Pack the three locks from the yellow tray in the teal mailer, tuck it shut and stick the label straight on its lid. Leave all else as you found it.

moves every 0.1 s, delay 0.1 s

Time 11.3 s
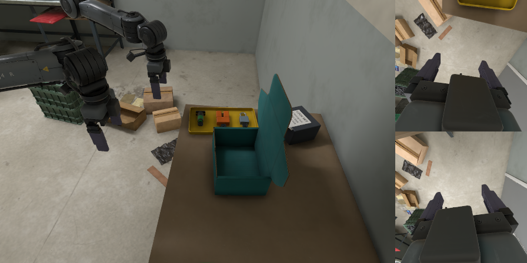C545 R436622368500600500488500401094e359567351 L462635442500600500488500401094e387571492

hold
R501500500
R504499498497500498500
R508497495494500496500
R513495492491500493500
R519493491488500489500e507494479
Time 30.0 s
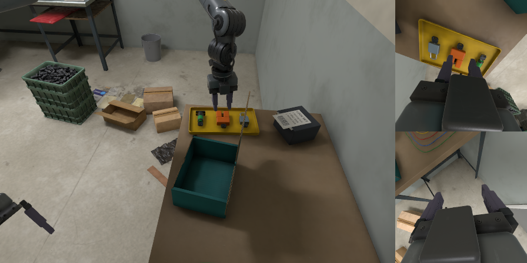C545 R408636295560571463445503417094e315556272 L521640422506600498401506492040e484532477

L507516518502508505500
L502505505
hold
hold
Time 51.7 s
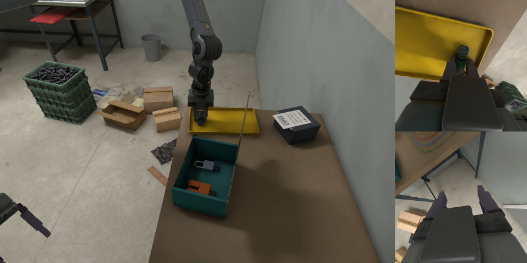C545 R408636295560571463445503417068e315556272 L501661429500600500400500502022e484536476

R500500500500500500460
R500500500500500500460
R500500500500500500460
R500500500500500500464
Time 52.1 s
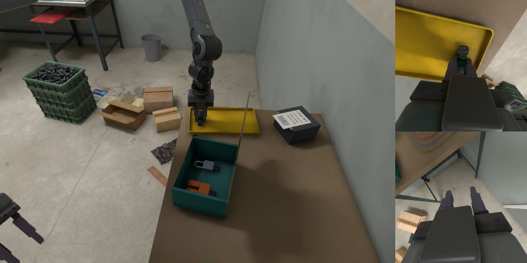C545 R408636295560571463445503417035e315556272 L501661429500600500400500502021e484536476

hold
hold
hold
hold
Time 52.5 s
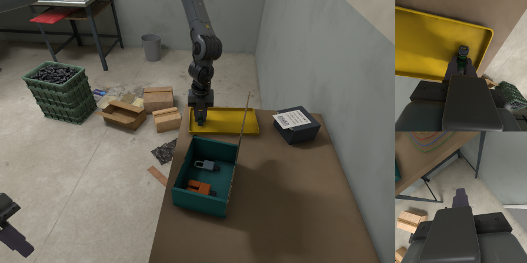C545 R408636295560571463445503417000e315556272 L501661429500600500400500502021e484536476

L500489500
L500468500
R507499501500499500500 L501453500
R519497502500497499500 L501449501e497473517
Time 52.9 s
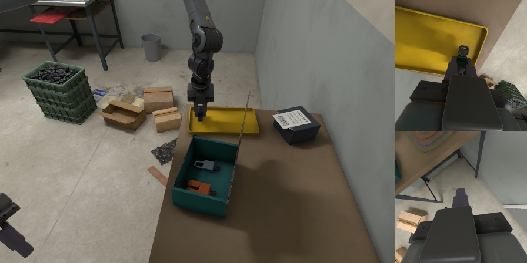C545 R409636295560571463445503416000e315556272 L501652429500600500400500502021e483532479

R531494501500494498500 L501456494500497500500
R540492502500493498500 L501467483500491500500
R545492502500492498500 L500480474500486501500
R546492503500491498500 L501491469500484501500
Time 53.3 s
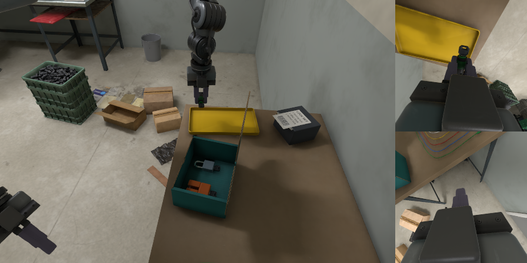C545 R421634296565569468451505413000e321557271 L501636426501600500400501495021e483524484

R545491503500491498500 L501498468500483500500
R545491503500492498500e525503496 L501501468501483500500
R545492503500492498500e527503497 L501501468500483500500
R546491503500491498500e527504498 L502500468500483500500
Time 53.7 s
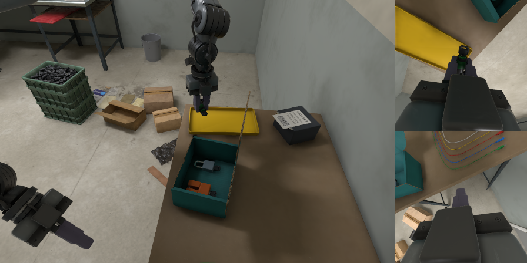C545 R444630298571566477465506407000e331559269 L501634410500600500406500467021e488527474

R545491504500491498500e528504500 L500500469500483500500
R545491503500492498500e529504501 L501499468500482500500
R545491503500492498500e530503502 L502499468500482500500
R545492503500491498500e532502503 L501500468500483500500
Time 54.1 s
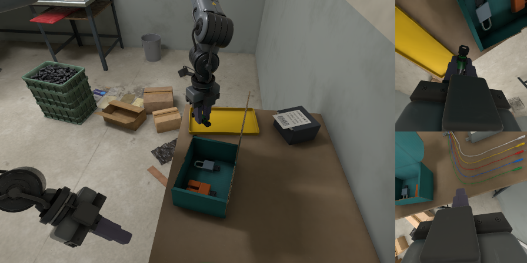C545 R464626299576564486477506403000e343561269 L502633396500600500418500443021e491532463

R545491503500491498500e533501504 L501500468500483500500
R545491503500492498500e533500506 L501500468500483500500
R545491503500492498500e534499507 L501499468500483500500
R545491503499492498500e536497507 L501499469500483499500
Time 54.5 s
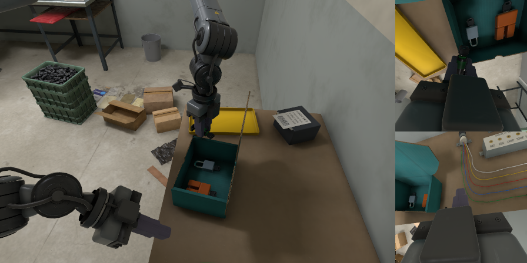C545 R485622300579562496490506401000e358562271 L502633382500600500436500423021e493536450

R544492503499492498500e536496509 L501500468500483499500
R544492504500491498500e537494511 L501500468500483500500
R544491504500491498500e538492512 L501500468500483500500
R545490503500492497500e540490515 L501500468499483500500
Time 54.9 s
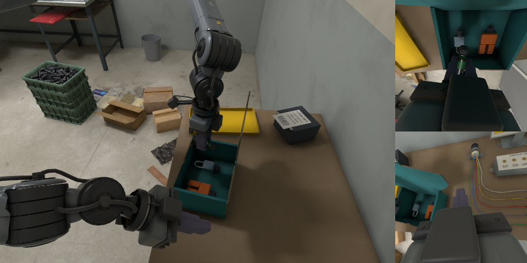C545 R502619301580559505502506400000e375560275 L502633370500600500455500411021e493539437

R534493502500494498500 L500500476499487500500
R515497501 L500500490500494500500
L499500499
hold
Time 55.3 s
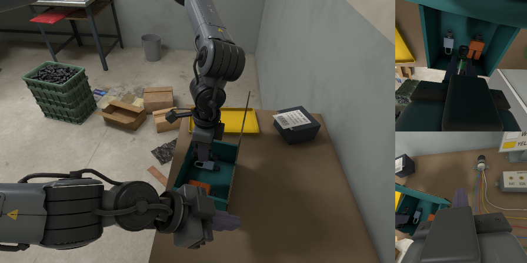C545 R516616302581557512511505401000e387557280 L503634360500600500473500404021e492540427

R500500500
hold
hold
hold
R501500500
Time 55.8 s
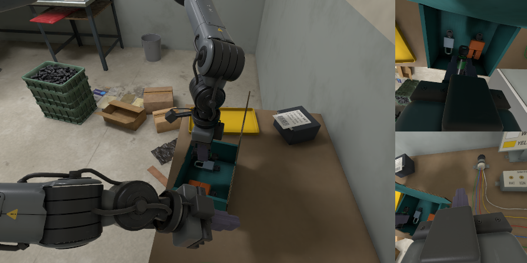C545 R516616302581557512511505401000e387557280 L503633360500600500473500404021e492540428

hold
hold
hold
L500517500
L500534500
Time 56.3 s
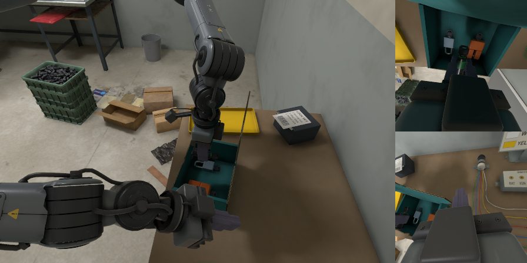C545 R516616302581557512511505401000e387557280 L503633360500600500473500404021e492540428

L499540500
L500538500e492514489
L501535500e492512489
R500500500 L500531500
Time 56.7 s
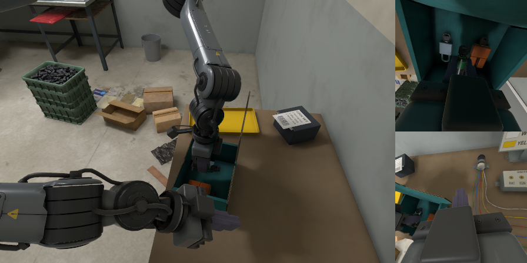C545 R516616302581557512511505401000e387557280 L502648360500600500473500404021e489547423

L500524500
L500516500
L501508500
L500502500
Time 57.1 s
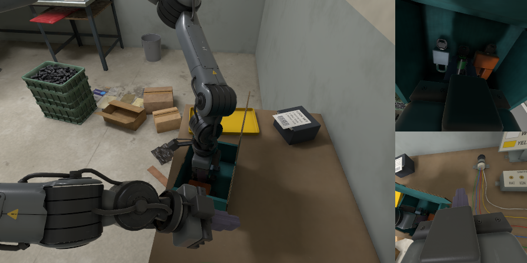C545 R516616302581557512511505401000e387557280 L503661360500600500473500404021e485551419

hold
hold
L500500500500500500510
L500500500500500500509
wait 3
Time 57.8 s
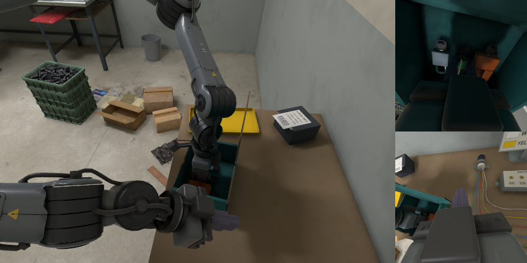C545 R516616302581557512511505401000e387557280 L503661360500600500473500404021e485552419

hold
L500496500
L500477500
L500457500
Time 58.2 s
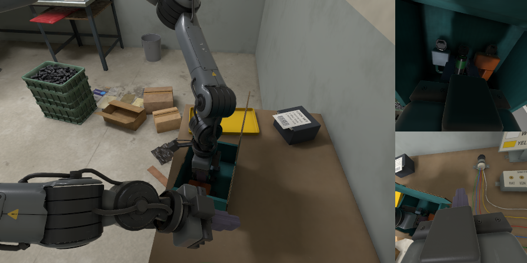C545 R516616302581557512511505401000e387557280 L503661360500600500473500404030e485552420

L502448500e516476515
L501448500500501500500
L501449499498505500500
L502451498495510499500
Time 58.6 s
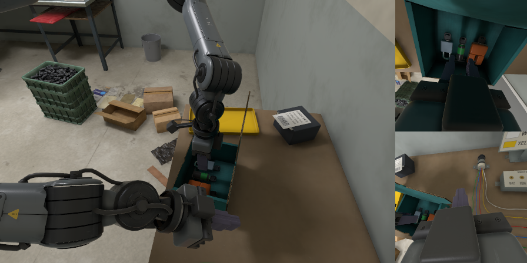C545 R516616302581557512511505401000e387557280 L503640360501600499472500404030e491542427

L503456498494513499500
L504460498493515499500e508479521
L504461497492516498500e508474522
L504461497492516498500e507472521
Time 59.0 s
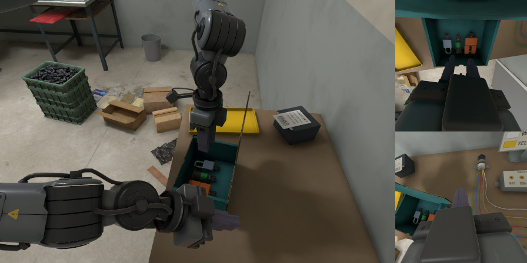C545 R516616302581557512511505401000e387557280 L504620359502599490455492411030e496533436

L503461497492516498500
L503461497492516498500
L503461497492516498500
L503461498492516497500
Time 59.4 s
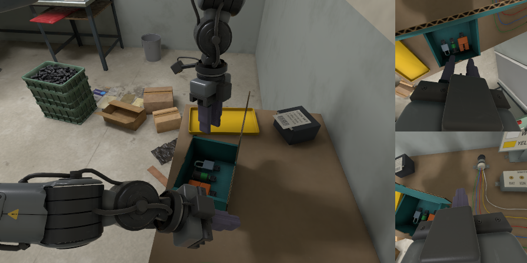C545 R516616302581557512511505401000e387557280 L505604358501598479436484425030e498523445

L504461497491516496500
L506463497492515496500
L512469496492515495500
L518477494491515494500
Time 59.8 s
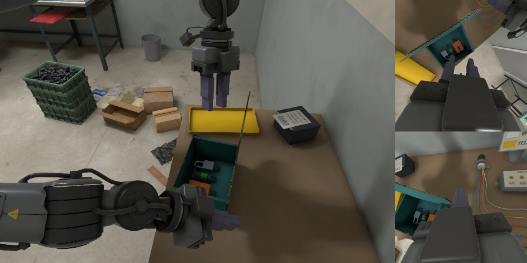C545 R516616302581557512511505401000e387557280 L507585356499594465417480447030e497517453

L526486493491514494500e499492508
L532491492492514493500e500495502
L536496492492514493500e500500499
L535499492492513493500
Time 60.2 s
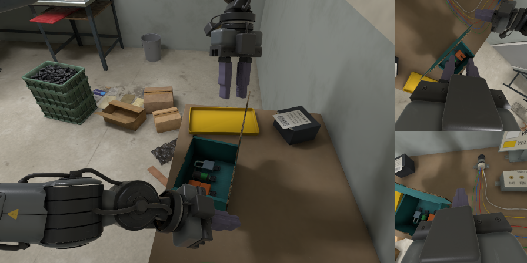C545 R516616302581557512511505401000e387557280 L516578354499589454407482467030e497514456

L522499495495508495500
L507499498498503498500
hold
hold
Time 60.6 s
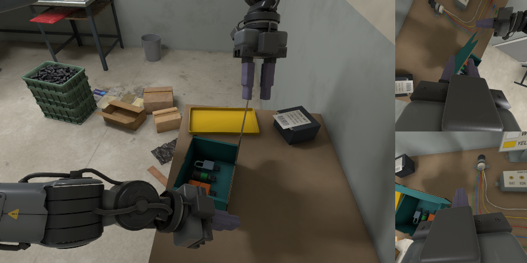C545 R516616302581557512511505401000e387557280 L528577351498584447402488484030e497515455

L500500500500500500470
hold
hold
hold
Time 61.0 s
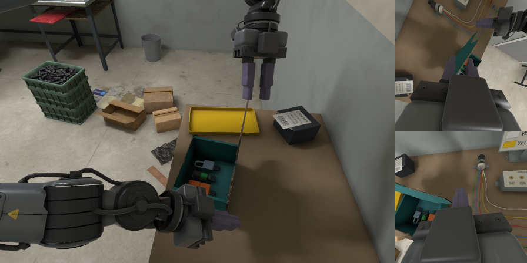C545 R516616302581557512511505401000e387557280 L528577351498584446402488484021e497515455

hold
hold
L499502500
L498507500
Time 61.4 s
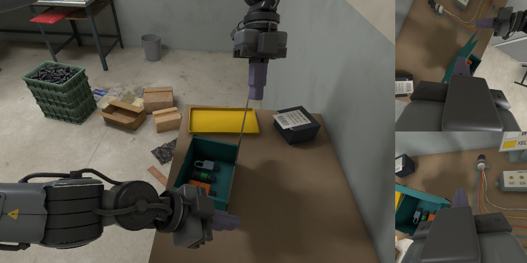C545 R516616302581557512511505401000e387557280 L528577351498584446402488484000e497515455

L496512501
L489512503
L483509505
L482506505500499500500
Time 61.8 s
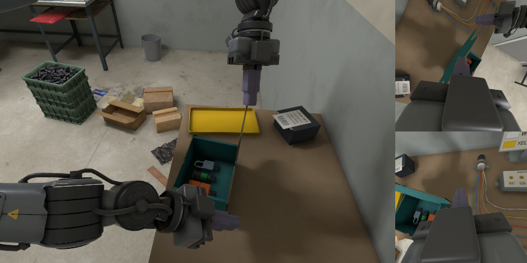C545 R516616302581557512511505401000e387557280 L525581351498584447402488484000e497517456

L484505505
L488507504500500499500
L491510503500500498500
L485518504499500496500
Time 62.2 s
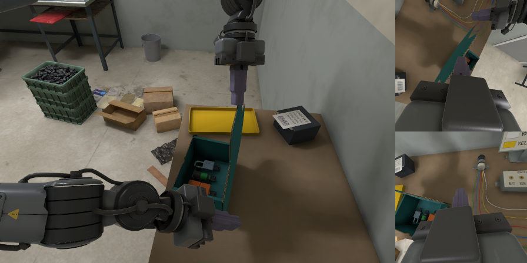C545 R516616302581557512511505401000e387557280 L519582353500584446402489483000e495518461

L476527507499500494500
L469542509500500494500
L473544505498500492500e491517513
L486543504497501491500e492516509
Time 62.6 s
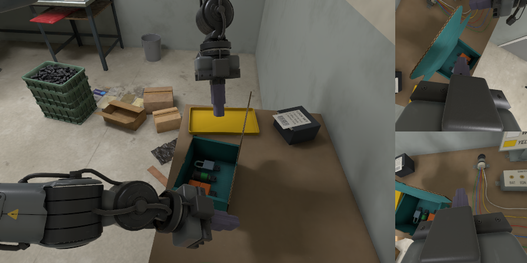C545 R516617302581557512511505401000e387557280 L509595356508583444401498483000e492523467

L498543501497501491500e494517503
L511540498498500494500
L519532495499500497500
L513515497500500498500
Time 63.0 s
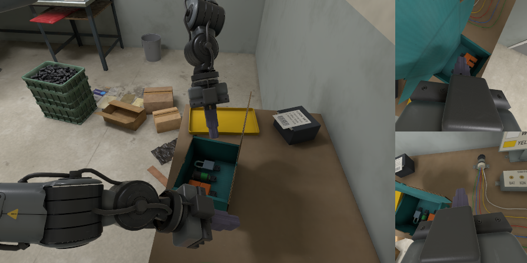C545 R516617302581557512511505401000e387557280 L510613356516579441402508484000e490530468

L500498500
L487482504500500502500
L480470506501500504500
L474464507501500503500
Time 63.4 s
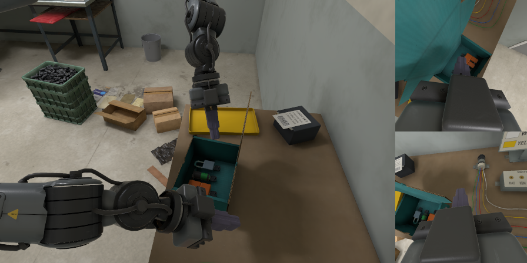C545 R516616302581557512511505401000e387557280 L508610357515580441402507484000e490531468

L472465507501500502500
L480477506
L491490503500500501500
L497496500
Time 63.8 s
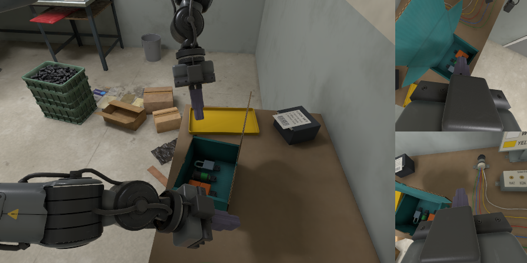C545 R516616302581557512511505401000e387557280 L498598360514581442401505484000e489525473

hold
hold
hold
L513499515498506498540
L526498531497513495540
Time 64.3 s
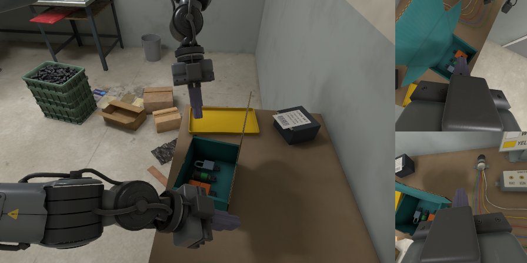C545 R516616302581557512511505401000e387557280 L498597359513581442401505484000e489525473

L531497538496515494540
L530497536495515494540
L530498536496515494540
L531498537496515494540
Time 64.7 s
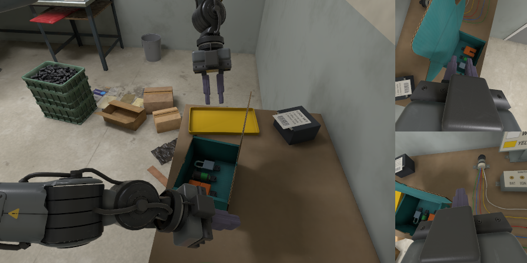C545 R516616302581557512511505401000e387557280 L510596374507576435401512505030e482520486

L530497537496515494532
L530497536496514494500
L530498535496514494500
L530500532496515494500e505497495
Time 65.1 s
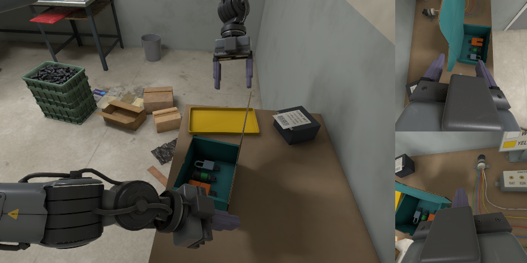C545 R516616302581557512511505401000e387557280 L524595390498572430406522525077e478516492

L532507522495515494500
L533515509495514494500
L530525494495512494500
L529530483495511494500
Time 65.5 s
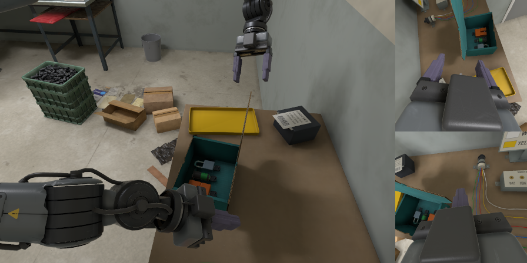C545 R516616303581557512511505401000e387557280 L536597400489567427415532542077e483518485

L528534478496510495500
L526531478496508495500
L515519486498504497500
L505507496
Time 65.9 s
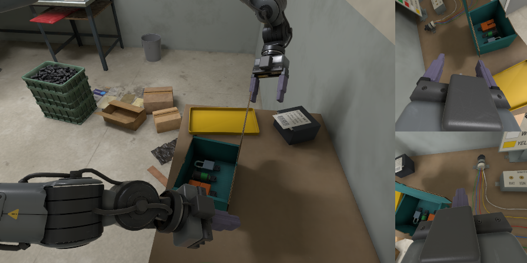C545 R516616302581557512511505401000e387557280 L550611392481562424427543553077e493528460

hold
hold
L499489489502506496460
L497479479504512493460
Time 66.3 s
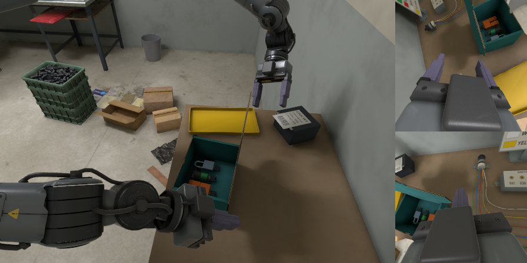C545 R516616303581557512511505401000e387557280 L551613391481562424428543554077e494529457

L498475475505514492460
L497476476505514493500
L496476476504514493460
L496476475504515493460
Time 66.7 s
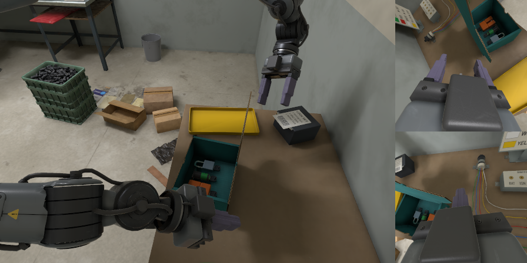C545 R516616302581557512511505401000e387557280 L550603381474569433445547569060e498520450

L495477476505515493460
L493478476505514492463
L490480477504514492500
L487482477504514493500
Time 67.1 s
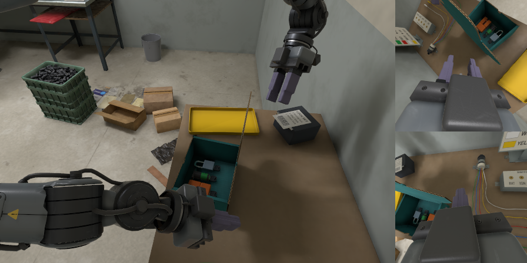C545 R516616302581557512511505401000e387557280 L548593370469577444468547582037e500510439

L485483477505514493500
L484483478505514493500
L483483478504514493500
L483484478504514493500
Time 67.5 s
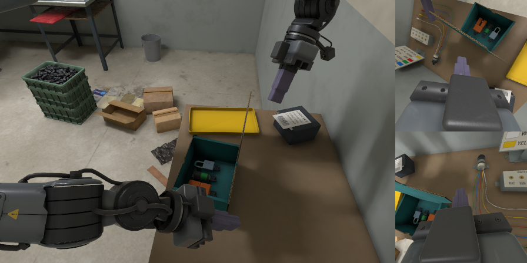C545 R516616302581557512511505401000e387557280 L541585360468584456492543590000e499501431

L482487479505513493500
L482491481504512493500
L486503490502508496500
L490512498
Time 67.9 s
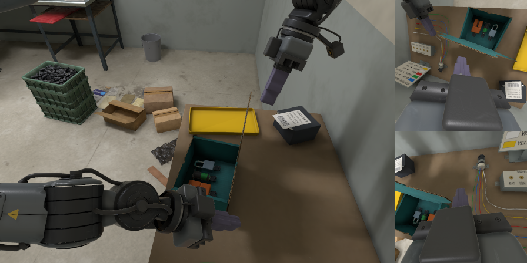C545 R516616302581557512511505401000e387557280 L533579351470590468515537592000e498493423

L495511501
hold
hold
hold
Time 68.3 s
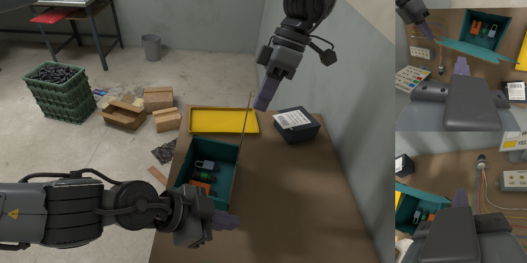C545 R516616302581557512511505401000e387557280 L531583350470590470517537591000e498495423

hold
hold
L492501502
L483502504e501494517
L473502507
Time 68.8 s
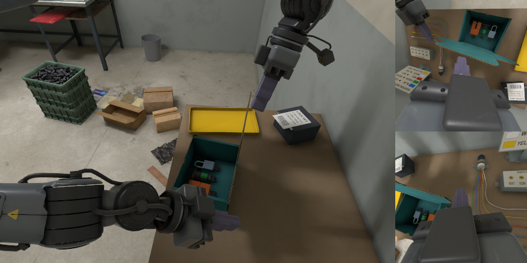C545 R516616302581557512511505401000e387557280 L528583351470590469517537591000e498494425

L469502509
L479503506
L493504502500500499500
L495509501499500496500
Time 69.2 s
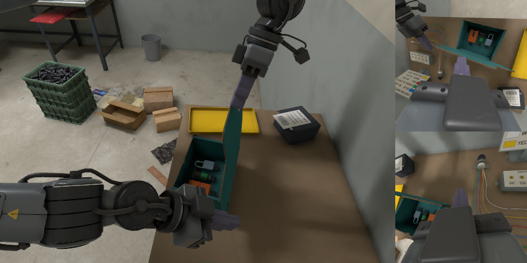C545 R516616302581557512511505401000e387557280 L519584354470590469517537591000e499493435

L488516503498500493500
L477527506498500491500
L469540509498500490500
L473545508497500488500
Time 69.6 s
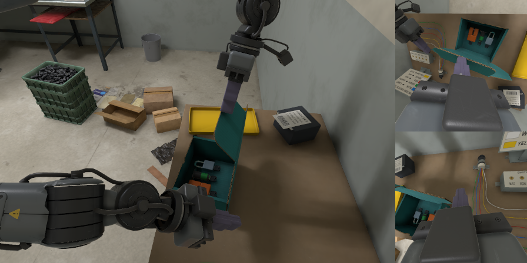C545 R516617302581557512511505401000e387557280 L512591356480592467521537590000e499495442

L483546505497500487500
L497543501497500488500
L509537497497500490500
L515527496e501520493
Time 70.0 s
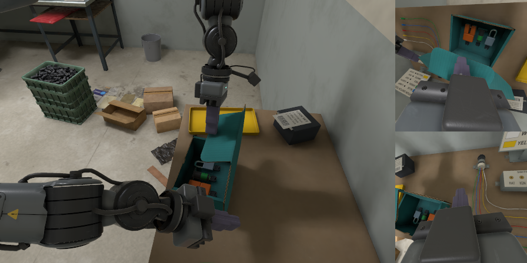C545 R516616302581557512511505401000e387557280 L507610357496592462528538588000e499504447

L513516496e501514492
L500501500e500502500
L486486504e499492510
L481473506501500503500e499485513
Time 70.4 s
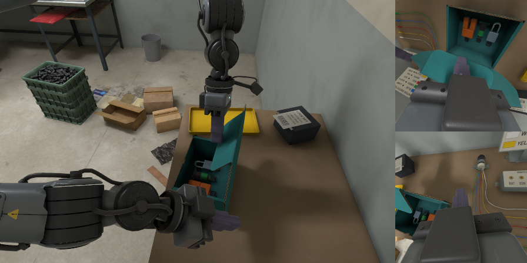C545 R516616302581557512511505401000e387557280 L509614356499592461529538588000e499509445

L480467506502500507500e497484510
L479469505502500506500
L478476506
L485487504
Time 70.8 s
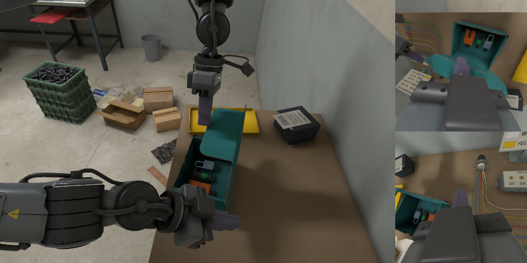C545 R516616302581557512511505401000e387557280 L500601359493593463526537589000e498503451

L496496501
hold
hold
hold
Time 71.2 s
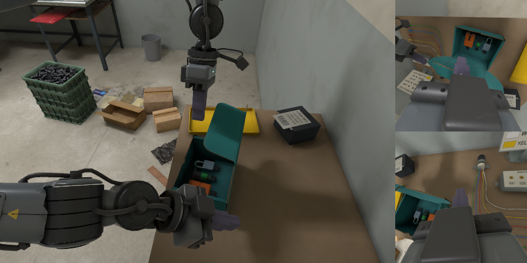C545 R516616302581557512511505401000e387557280 L498599360493593463526537589000e498501452

L504498520498495503540
L509495540496490506540
L510494550495489508540
L510494548494489508540
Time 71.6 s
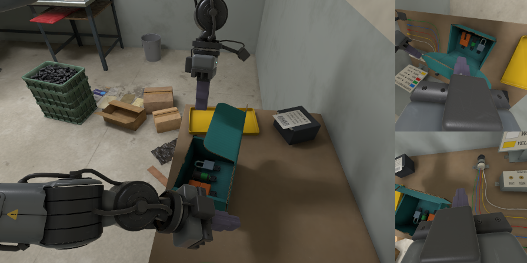C545 R516616302581557512511505401000e387557280 L500598368491591460518541590000e495503463

L511495546495489508540
L512496545495488508540
L516498538495488509540
L521502530495488510537
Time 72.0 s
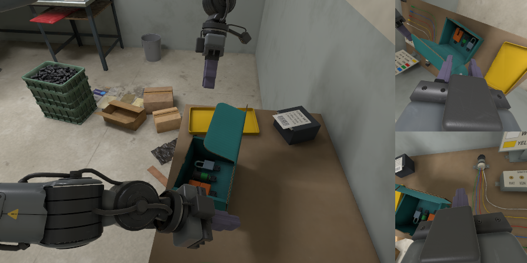C545 R516616302581557512511505401000e387557280 L505595389488586451496549587041e483506486

L528507516495488511500
L533513505495488511500
L536515497495489511500e517503480
L538516494495489512500e520503473
